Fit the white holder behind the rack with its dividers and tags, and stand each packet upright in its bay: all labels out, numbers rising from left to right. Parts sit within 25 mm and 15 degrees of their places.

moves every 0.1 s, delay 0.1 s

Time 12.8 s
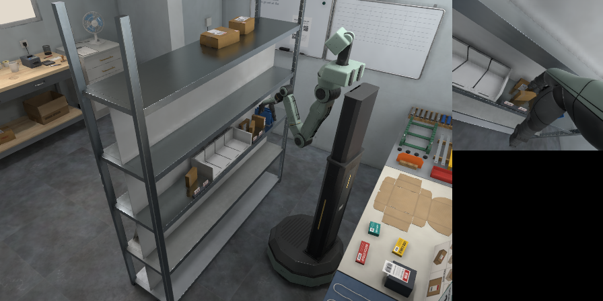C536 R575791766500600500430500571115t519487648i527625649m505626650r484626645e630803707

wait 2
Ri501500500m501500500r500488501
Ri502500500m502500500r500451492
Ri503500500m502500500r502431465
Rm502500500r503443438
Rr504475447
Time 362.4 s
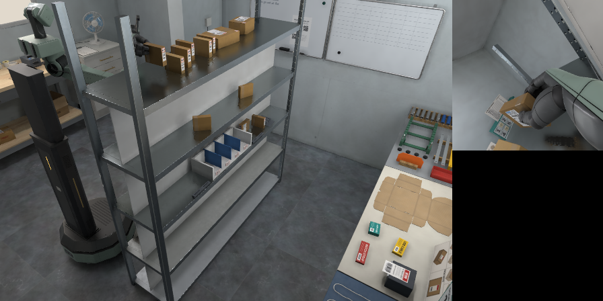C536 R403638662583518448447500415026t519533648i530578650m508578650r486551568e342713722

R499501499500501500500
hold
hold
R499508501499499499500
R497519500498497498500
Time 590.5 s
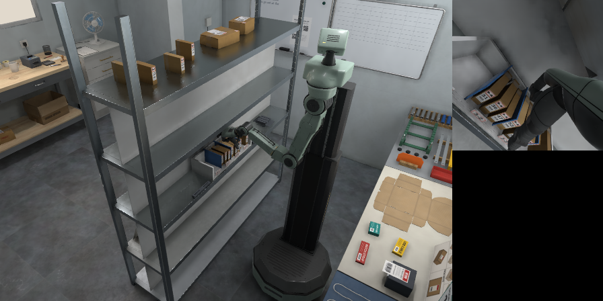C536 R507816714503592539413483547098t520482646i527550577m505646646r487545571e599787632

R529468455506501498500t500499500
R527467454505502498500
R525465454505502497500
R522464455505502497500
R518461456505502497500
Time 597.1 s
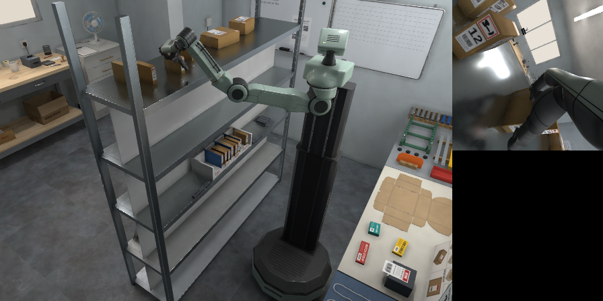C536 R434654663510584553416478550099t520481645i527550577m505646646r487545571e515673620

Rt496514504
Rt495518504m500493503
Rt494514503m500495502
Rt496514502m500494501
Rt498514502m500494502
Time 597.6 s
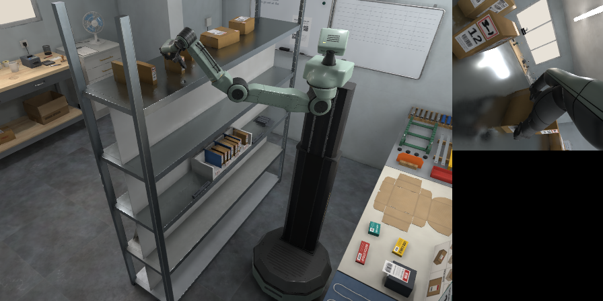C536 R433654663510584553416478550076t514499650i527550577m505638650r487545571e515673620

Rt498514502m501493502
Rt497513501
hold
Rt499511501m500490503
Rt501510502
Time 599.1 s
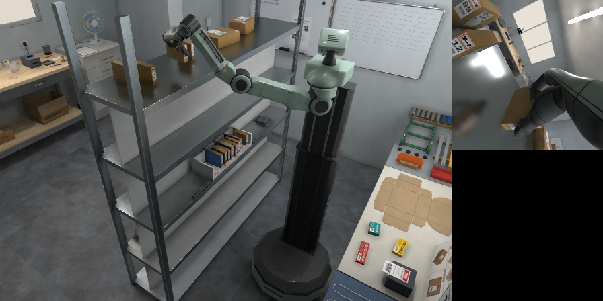C536 R441637659511580559417475550073t515503651i527550577m505641648r487545571e517660616

R533499482505502499500
R538502481505502499500
R543505480505502498500
R546508478504503498500
R547512476504503498500
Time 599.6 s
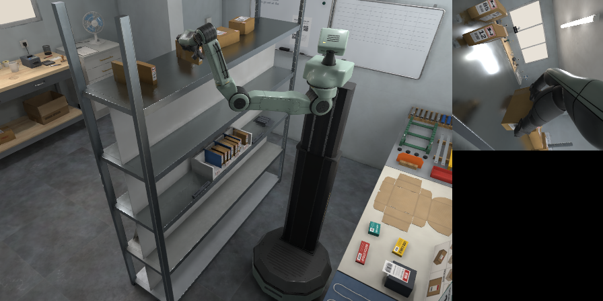C536 R461637649512574566417471548073t515503651i527550577m505641649r487545571e515678605

R547519477505503498500
R547528480505503498500
R546536483504502498500
R539545489502502498500
R531552496501502497500
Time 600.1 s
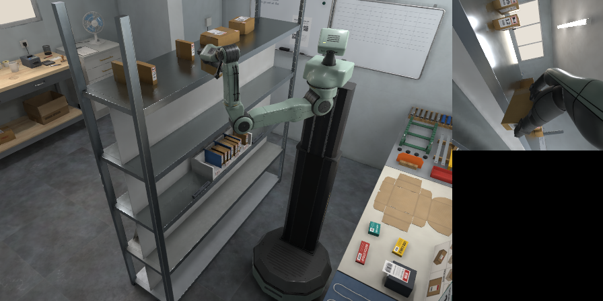C536 R486651638514569571418467548073t515503651i527550577m505640649r487545571e518700590

R522557502501502497500
R516560506
R511561509
R509560510498501499500
R509559511
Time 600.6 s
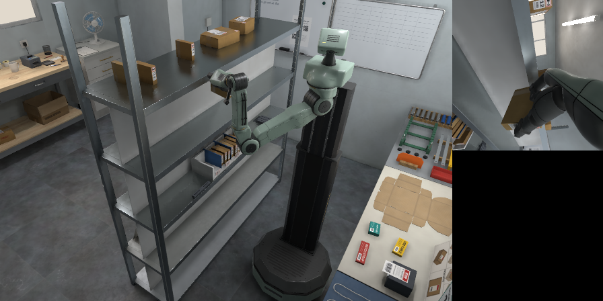C536 R496683641517568572418469548073t515503651i527550577m505641649r487545571e528732591

R508559511498501499500
R508559511497500499500
R509559511496500500500
R510558511496500500500
R511558510497500500500
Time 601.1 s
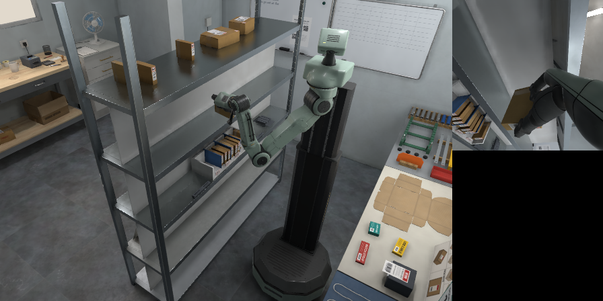C536 R501716647517571568418472550073t515503651i527550577m505640649r487545571e545759601

R512558510497500500500
R513558510496499500500
R513557509496499501500
R513557510497499501500
R512558510497499500500
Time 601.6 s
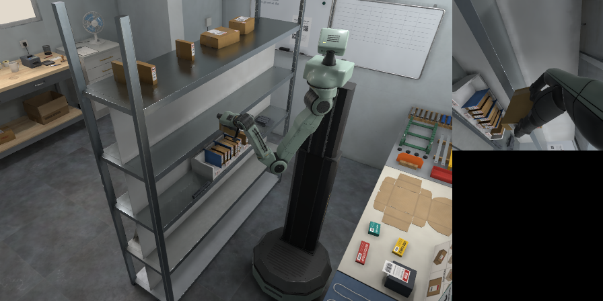C536 R507749652516575564418474551073t515503651i527550577m505641649r487545571e571779610

R512558509497499501500
R513558509497499501500
R513558510497499501500
R512558510497499501500
R511558510497499501500
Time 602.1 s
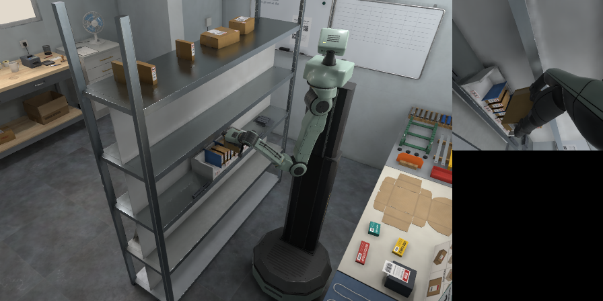C536 R514782658514579560417477551073t515503651i527550577m505640649r487545571e602789617

R509558511497499501500
R508558512498499501500
R506558513498498501500
R504557514498498501500
R499554516498498502500
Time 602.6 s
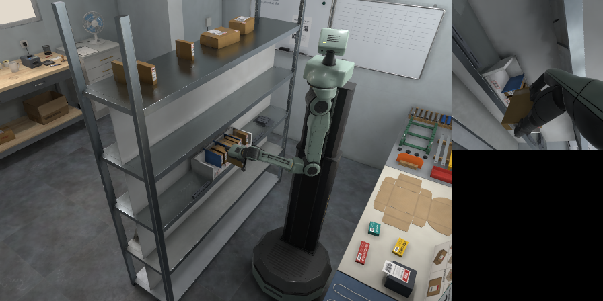C536 R518815664513582556417478551073t515503651i527550577m505640649r487545571e622789619

R493547517498498502500
R488532516
R487516513499498501500
R491505507
hold
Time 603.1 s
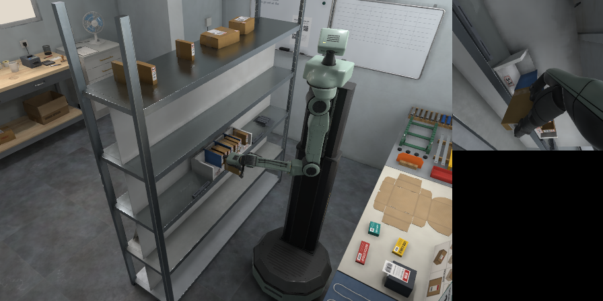C536 R514834672510584553416479549073t515503651i527550577m505640649r487545571e622789618

hold
hold
hold
hold
R499500500
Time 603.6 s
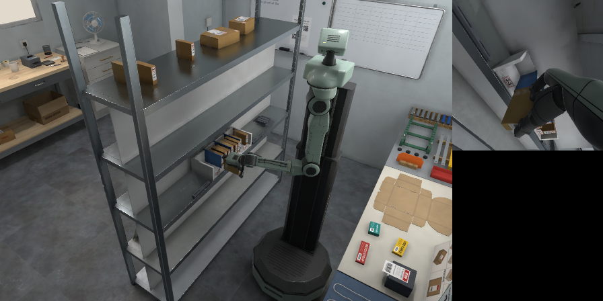C536 R514834672510584554415479549073t515503651i527550577m505640649r487545571e622789618

R499499501
hold
hold
R498500501
R490499505500501499500
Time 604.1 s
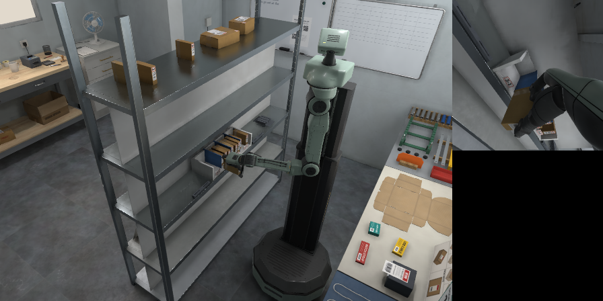C536 R514833672510584554415478549073t515503651i527550577m505640649r487545571e621789618

R481499511499502498500
R474499516499502499500
R470499519499501500500
R470499520
R471499520500500500500
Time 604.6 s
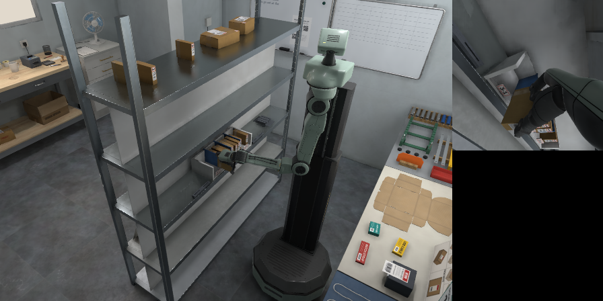C536 R501833680513584552416481552073t515503651i527550577m505640649r487545571e608789620

R471499520
R470499519
R470499519
R472499519
R479503515
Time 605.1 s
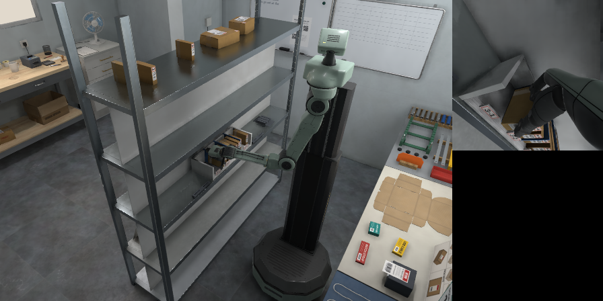C536 R485833691513584552417481552073t515503651i527550577m505640649r487545571e590786626

R487509509
R494515503
R498518500
R501516499
R501511499
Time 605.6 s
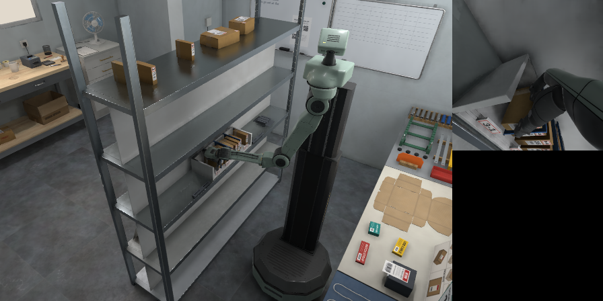C536 R480840695513584552416481552073t515503651i527550577m505640649r487545571e582783629

R500506500
R500502500
hold
hold
Rt507491499m500505499
Rt506484497m500507498
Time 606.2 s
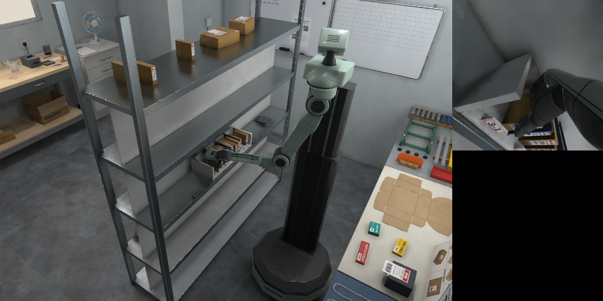C536 R480842695513584552416481551073t515503651i527550577m505641648r487545571e582783629

Rt506484496m500507497
Rt505491498m500505498
Rt502502501m501501500
Rt500503501m501499500
Rt499505501m501497501
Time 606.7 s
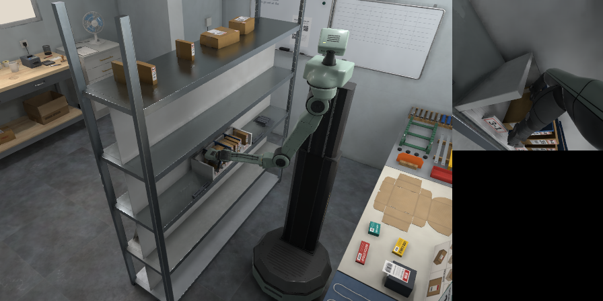C536 R480843695513584552416481551090t523489648i527550577m505647647r487545571e582783629

Rm500496501
Rt499498499m500499500
Rt499499500m499501500
Rt500501500m499503499
Rt500501500m499501499
Rt499495499
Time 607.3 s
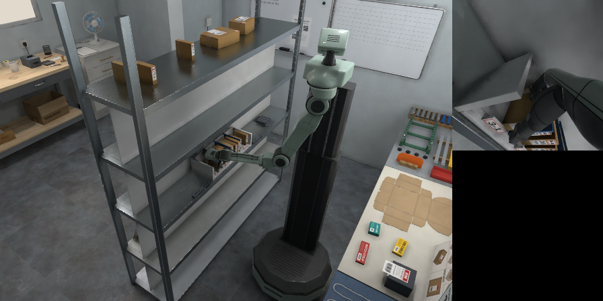C536 R480843695513584552416481551087t522492649i527550577m505646647r487545571e582783629

Rt499496499m501500500
R500493500t499495499
R500482500t499494498
R504477497t499493498
R512480493m500501499
